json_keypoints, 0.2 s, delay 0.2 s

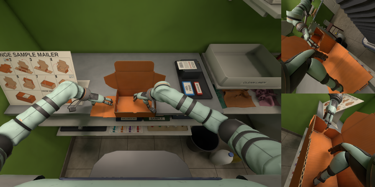R 428 -6 910, 0 0 -100, 54 84 0, 81, tips 13 -10 103, 17 89 104, 3 89 105. L 426 216 912, 21 0 -98, -4 100 -1, 81, tips 13 11 103, 18 -89 104, 4 -90 105. Base. Head 0 54. Camera 70 1 1526, 57 0 -82, 0 -100 0
{"right": {"points": [428.0, -6.4, 1030.4, 400.9, -48.5, 910.3, 455.0, 36.4, 910.5], "thumb": [12.7, -10.1, 103.4], "index": [17.4, 88.9, 104.3], "middle": [3.2, 89.5, 105.4]}, "left": {"points": [400.8, 215.4, 1029.3, 423.6, 266.1, 911.7, 427.9, 165.6, 912.2], "thumb": [12.5, 10.8, 102.9], "index": [17.6, -88.8, 104.3], "middle": [3.6, -89.8, 105.4]}, "base": [0.0, 0.0, 0.000], "head": [0.000, 0.951]}

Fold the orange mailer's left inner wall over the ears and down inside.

{"right": {"points": [427.9, -6.4, 1030.4, 400.8, -48.4, 910.3, 454.9, 36.4, 910.6], "thumb": [12.8, -10.1, 103.6], "index": [17.3, 88.1, 104.5], "middle": [3.3, 89.9, 105.3]}, "left": {"points": [400.7, 216.3, 1015.6, 423.5, 267.0, 898.0, 427.9, 166.5, 898.5], "thumb": [12.6, 10.2, 102.7], "index": [17.5, -88.8, 104.5], "middle": [3.6, -90.3, 105.3]}, "base": [-0.1, 0.1, 0.000]}
